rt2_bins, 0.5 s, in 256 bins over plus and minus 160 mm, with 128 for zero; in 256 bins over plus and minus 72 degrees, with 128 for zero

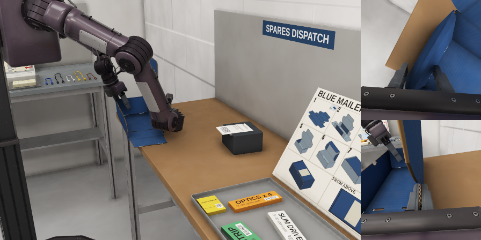R 484 -131 902, 20 95 -23, 98 -21 -4, 3. L 440 119 895, 36 -6 -93, 19 -97 13, 50. Base. Camera -239 -1513 1447, 48 81 -34, 85 -52 -3

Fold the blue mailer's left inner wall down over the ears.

0 128 128 128 128 128 128 255 148 123 123 157 125 91 200 128 128 128
